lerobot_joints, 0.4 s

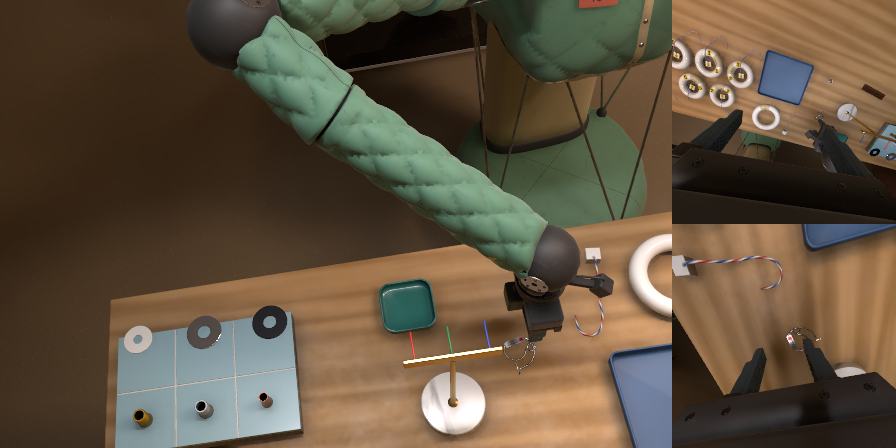R joints -41 133 30 122 110 -59 -33, 646 -306 874, -1 0 -100, 100 -8 -1, 52. L joints 125 11 -101 72 -57 97 -121, 805 -100 1235, 0 0 -100, 0 -100 0, 110. Torso joints 516. Camera 1071 -539 2025, -50 -2 -87, 18 97 -13
{"right_j1.pos": -40.7, "right_j2.pos": 133.1, "right_j3.pos": 30.4, "right_j4.pos": 121.8, "right_j5.pos": 109.6, "right_j6.pos": -59.4, "right_j7.pos": -33.1, "right_grip.pos": 47, "left_j1.pos": 124.9, "left_j2.pos": 11.3, "left_j3.pos": -101.0, "left_j4.pos": 71.9, "left_j5.pos": -56.8, "left_j6.pos": 97.1, "left_j7.pos": -120.6, "left_grip.pos": 100, "t1.pos": 515.8}

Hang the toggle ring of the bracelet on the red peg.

{"right_j1.pos": -44.7, "right_j2.pos": 134.5, "right_j3.pos": 31.0, "right_j4.pos": 119.2, "right_j5.pos": 107.9, "right_j6.pos": -57.0, "right_j7.pos": -36.5, "right_grip.pos": 47, "left_j1.pos": 124.9, "left_j2.pos": 11.3, "left_j3.pos": -101.0, "left_j4.pos": 72.0, "left_j5.pos": -56.8, "left_j6.pos": 97.1, "left_j7.pos": -120.5, "left_grip.pos": 100, "t1.pos": 515.8}
